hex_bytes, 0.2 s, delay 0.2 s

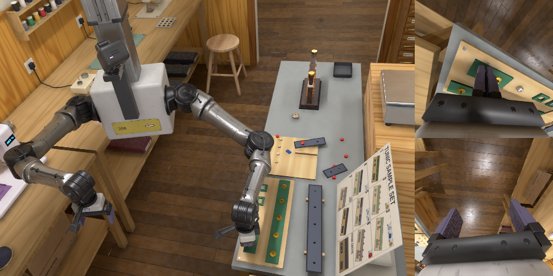R -504 1007 767, 0 100 0, -100 0 -1, 94. L -5 1201 760, 0 100 0, -8 0 100, 3. Base. Camera 1243, -8 66 74, 99 12 0

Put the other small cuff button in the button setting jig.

80080080080080080000080B7FE84E800800800FFE800800800
